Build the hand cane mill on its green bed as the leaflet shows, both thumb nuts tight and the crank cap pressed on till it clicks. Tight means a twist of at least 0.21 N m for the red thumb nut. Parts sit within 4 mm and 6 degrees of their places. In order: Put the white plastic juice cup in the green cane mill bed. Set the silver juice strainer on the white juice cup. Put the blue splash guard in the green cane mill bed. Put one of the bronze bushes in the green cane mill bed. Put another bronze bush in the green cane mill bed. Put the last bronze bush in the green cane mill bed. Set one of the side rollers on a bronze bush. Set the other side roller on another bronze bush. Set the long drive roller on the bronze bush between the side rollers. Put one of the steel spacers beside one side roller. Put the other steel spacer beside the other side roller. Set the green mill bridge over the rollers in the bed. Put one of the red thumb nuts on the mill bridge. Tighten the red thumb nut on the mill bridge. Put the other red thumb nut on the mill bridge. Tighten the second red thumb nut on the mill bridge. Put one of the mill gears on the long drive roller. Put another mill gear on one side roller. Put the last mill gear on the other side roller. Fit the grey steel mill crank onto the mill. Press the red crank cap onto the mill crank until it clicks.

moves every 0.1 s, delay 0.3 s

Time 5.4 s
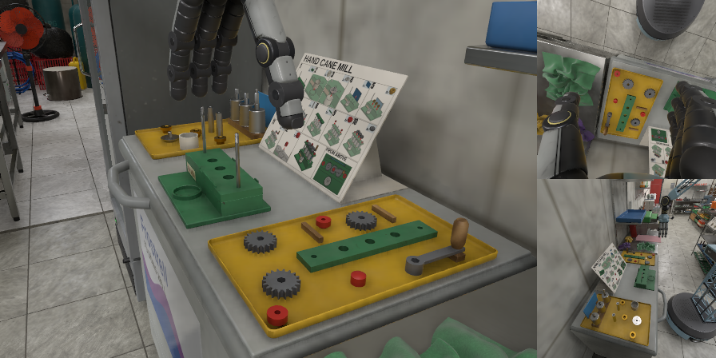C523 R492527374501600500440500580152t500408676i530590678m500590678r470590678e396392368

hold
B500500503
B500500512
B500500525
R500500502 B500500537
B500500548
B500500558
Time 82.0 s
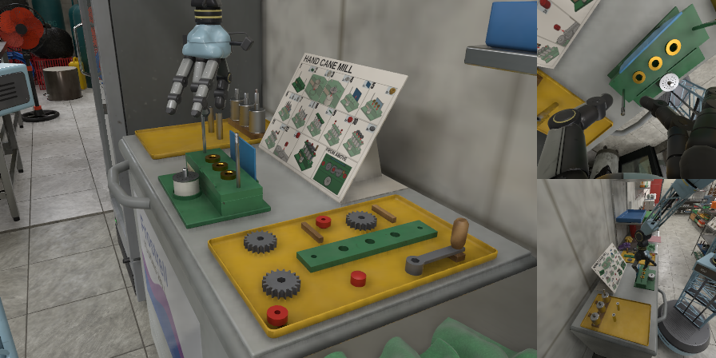C523 R469557506500600499466499406045t500465676i530625657m500533678r470624657e389405504

R504497565499487500500
R503499564499487500500
R503500564500486500500
R503501564500486500500
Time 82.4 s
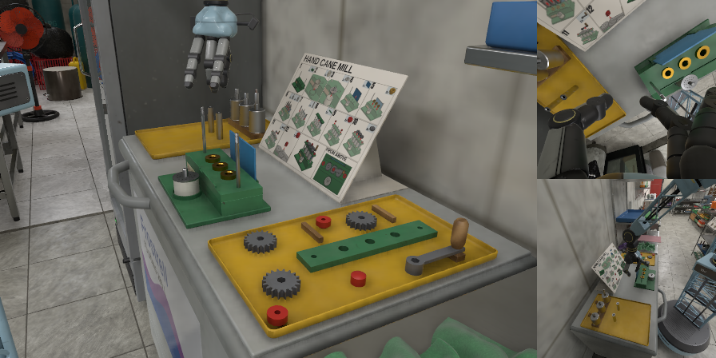C523 R470552533499600496484496401045t500465676i530625657m500533678r470624657e384410513

R503501563500487500500
R503501563500487500500
R503501564500487500500
R504501564500487499500
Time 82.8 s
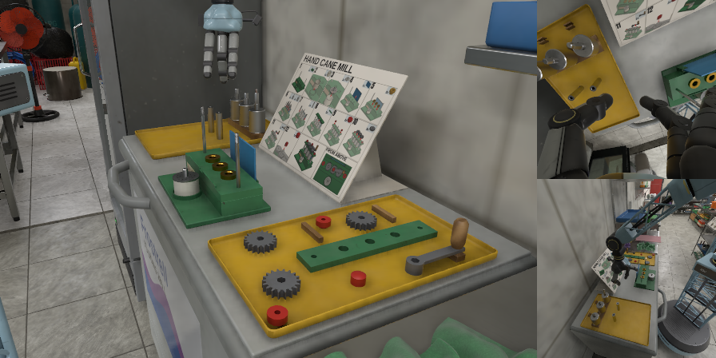C523 R472552559500600494504494400045t500465676i530625657m500533678r470624657e384419524

R504502564500487499500
R504503563500487500500
R504504562501487500500
R503507559501487500500
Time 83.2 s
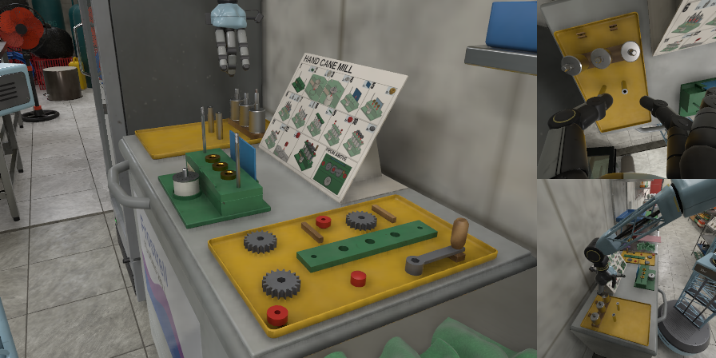C523 R473552587502600493523492403045t500465676i530625657m500533678r470624657e387432534

R502509548501490499500
R502513535501493499500
R502516518501496500500
R501517506
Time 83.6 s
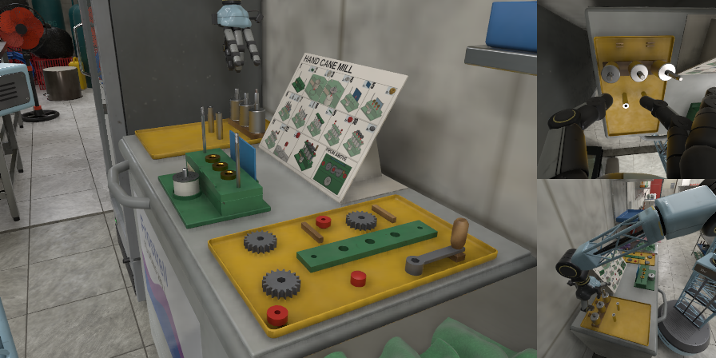C523 R475555611503600492540491409045t500465676i530625657m500533678r470624657e392448542

R500512500
hold
hold
hold
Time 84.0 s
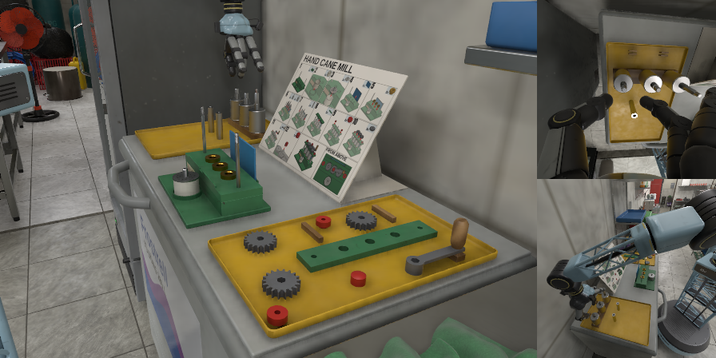C523 R475561616503600492543492410045t500465676i530625657m500533678r470624657e395454545

hold
R500512500t500503500m500496500
R499523500t500507500m500493500
R499527500t500510500m500495500
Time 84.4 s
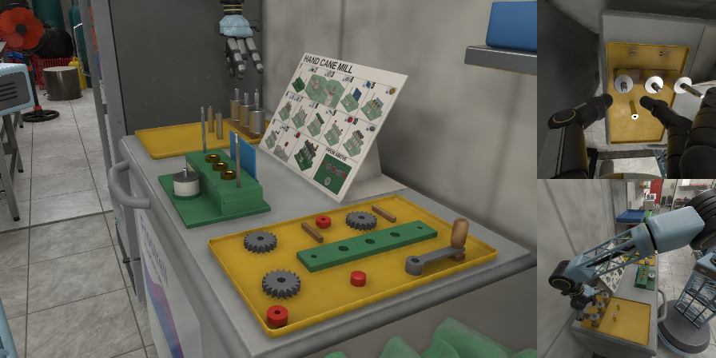C523 R475561616503600493543492410045t500465676i530625657m500533678r470624657e395454545

R500521500t500505500m500495500
R501516499t500505500m500495500
R500515499t500502499i500499500m500494498r500499501
R500510500t500501500i500500499m500499500r500501500
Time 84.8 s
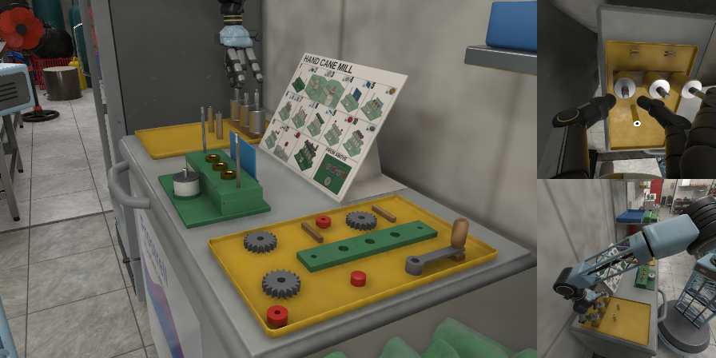C523 R475571616503600493543492410031t500472676i530625657m500527678r470624657e395458546

R500503500t500502500i500500499m500497500r500500501
Rt500506498i500497503m500490497r500495505
Rt500500501i500501500m500499500r500499501
Rt500499501m500503501r500501499
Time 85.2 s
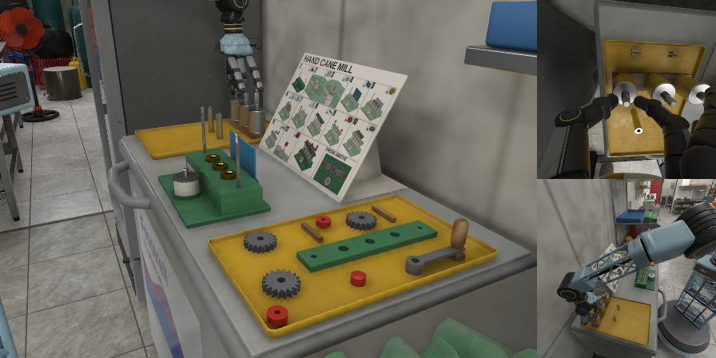C523 R475575616503600493543492410025t500474675i530624657m500523678r470625656e396461547

hold
hold
Rt500503500m500497500
Rt500505500m500496500
